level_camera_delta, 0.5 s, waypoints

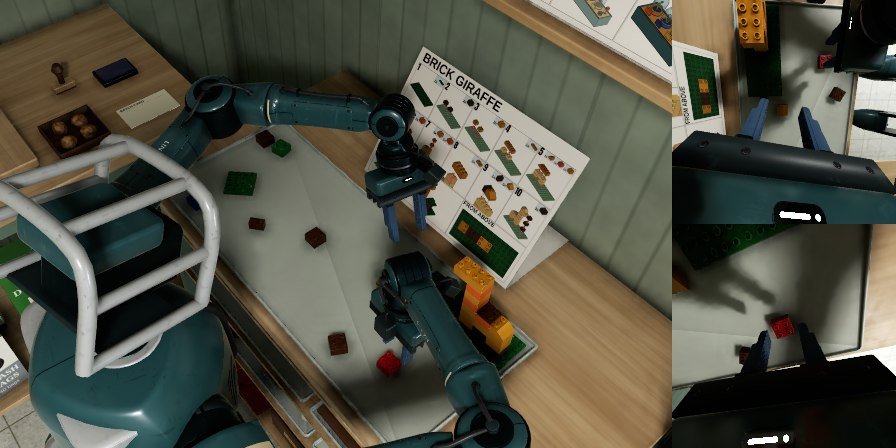R 99 1067 621, -1 100 0, 58 0 -81, 39. L 117 942 780, 16 94 -31, -89 0 -45, 43. Base. Camera 1140, -1 77 64, 100 1 0

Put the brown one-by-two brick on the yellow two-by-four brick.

R500500500 L342570590500548501500 B500500500
